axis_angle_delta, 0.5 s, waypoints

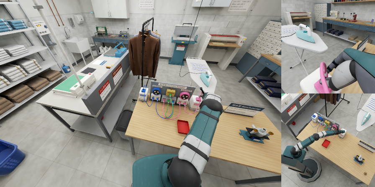R 689 -532 1005, 61 10 -78, 12 -99 -3, 3, tips 15 35 124, 16 61 126, 7 45 62. Base. Camera 22 167 1726, 72 -5 -69, -7 -100 0

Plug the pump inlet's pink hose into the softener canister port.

position: -0.1 0.0 -0.9; gripper: 0.0; thumb: 0.2 1.7 -0.6; index: 0.3 -1.6 -0.6; middle: 0.0 0.0 0.0
base: 0.0 0.0 0.0
